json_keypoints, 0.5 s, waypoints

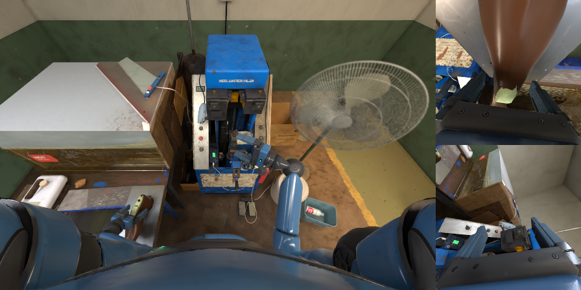R 481 -89 1112, 53 85 -9, 17 0 99, 94. L 309 448 746, 69 -15 -71, 21 98 0, 94. Head 0 54. Camera 103 0 1645, 58 0 -81, 0 -100 0
{"right": {"points": [417.3, -190.1, 1123.1, 470.7, -88.6, 1056.1, 490.3, -88.7, 1168.2]}, "left": {"points": [226.1, 465.5, 830.6, 320.9, 503.2, 745.7, 297.0, 392.1, 745.7]}, "head": [-0.001, 0.948]}

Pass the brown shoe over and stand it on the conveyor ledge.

{"right": {"points": [417.5, -189.8, 1122.8, 470.9, -88.2, 1055.9, 490.5, -88.5, 1168.0]}, "left": {"points": [262.9, 465.6, 918.9, 357.9, 503.2, 834.1, 334.0, 392.1, 834.2]}, "head": [0.001, 0.949]}
